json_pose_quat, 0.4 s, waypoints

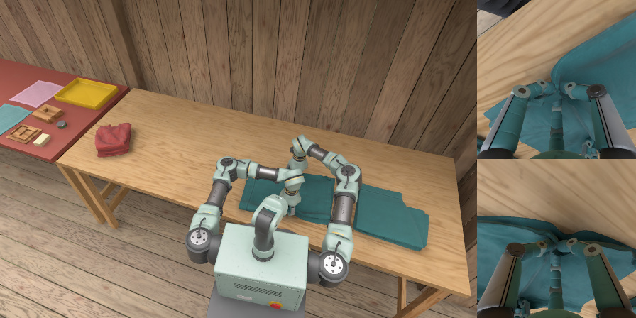R 606 -92 26, 0 0 -100, -10 -100 0, 8, tips 0 -14 144, 8 5 142, -12 5 144. L 402 -71 27, 0 0 -100, 9 100 0, 5, tips 0 12 143, 7 -3 142, -11 -5 143. Base. Camera -390 -35 1226, 66 16 -74, 20 -98 -3
{"right": {"position": [0.606, -0.092, 0.026], "rotation": [0.002, 0.999, -0.048, 0.001], "gripper": 0.008, "thumb": [0.000, -0.014, 0.144], "index": [0.008, 0.005, 0.142], "middle": [-0.012, 0.005, 0.144]}, "left": {"position": [0.402, -0.071, 0.027], "rotation": [0.002, -0.047, -0.999, 0.000], "gripper": 0.005, "thumb": [0.000, 0.012, 0.143], "index": [0.007, -0.003, 0.142], "middle": [-0.011, -0.005, 0.143]}, "base": [0.000, 0.000, 0.000]}

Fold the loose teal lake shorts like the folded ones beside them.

{"right": {"position": [0.611, -0.093, 0.030], "rotation": [0.002, 0.999, -0.035, 0.002], "gripper": 0.047, "thumb": [0.000, -0.034, 0.147], "index": [0.030, 0.017, 0.147], "middle": [-0.030, 0.018, 0.146]}, "left": {"rotation": [0.003, -0.047, -0.999, 0.000], "gripper": 0.014, "thumb": [0.000, -0.007, 0.131], "index": [-0.016, 0.009, 0.123], "middle": [0.016, 0.009, 0.122]}}
